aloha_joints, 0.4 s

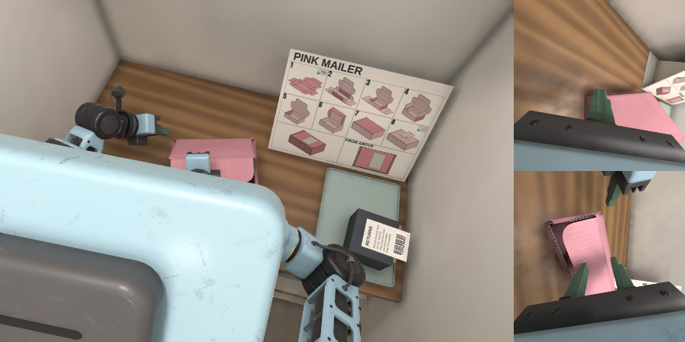R joints 52 20 -60 114 14 -93 -31, 483 -55 177, 68 8 -73, 72 8 68, 41. L joints 49 5 -25 68 38 -71 22, 618 71 104, 41 -47 -78, -9 -88 47, 0. Torso joints 519. Base. Camera 117 -156 915, 44 -4 -90, 5 -100 6
[0.856, 0.088, -0.429, 1.189, 0.662, -1.240, 0.380, 0.00, 0.908, 0.357, -1.053, 1.989, 0.243, -1.622, -0.545, 0.37, 0.519, 0.000, 0.000, 0.000]

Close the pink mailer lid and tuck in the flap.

[1.027, -0.054, -0.386, 0.704, 0.793, -1.129, 0.210, 0.00, 0.908, 0.357, -1.053, 1.989, 0.242, -1.622, -0.545, 0.38, 0.519, 0.000, 0.000, 0.000]
